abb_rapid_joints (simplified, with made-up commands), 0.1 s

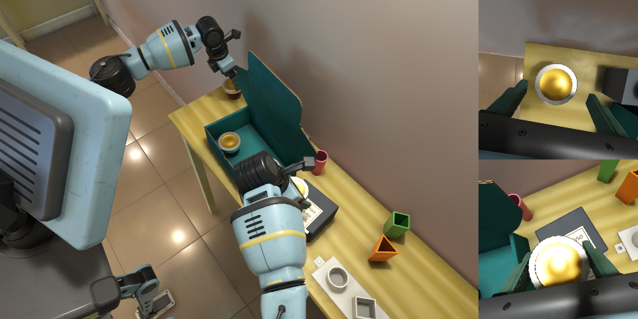R joints 127 27 -88 96 -112 86 -106, 621 -112 140, 53 -5 -85, -10 -100 0, 74. L joints 124 32 -90 40 89 -81 6, 721 393 88, 24 0 -97, -2 -100 0, 92. Torso joints 387. Base. Camera 357 -354 814, 24 50 -83, 85 -52 -7
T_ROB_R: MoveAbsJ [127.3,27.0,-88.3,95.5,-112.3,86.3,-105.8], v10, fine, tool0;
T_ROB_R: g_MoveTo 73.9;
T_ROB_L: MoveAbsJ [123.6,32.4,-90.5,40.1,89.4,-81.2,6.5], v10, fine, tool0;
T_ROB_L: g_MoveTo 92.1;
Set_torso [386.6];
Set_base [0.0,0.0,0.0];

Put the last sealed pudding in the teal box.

T_ROB_R: MoveAbsJ [126.7,20.0,-88.3,93.3,-113.4,86.7,-102.4], v400, fine, tool0;
T_ROB_R: g_MoveTo 67.4;
T_ROB_L: MoveAbsJ [123.7,32.5,-90.5,40.6,89.2,-81.1,6.9], v20, fine, tool0;
Set_base [-0.1,-0.1,0.0];
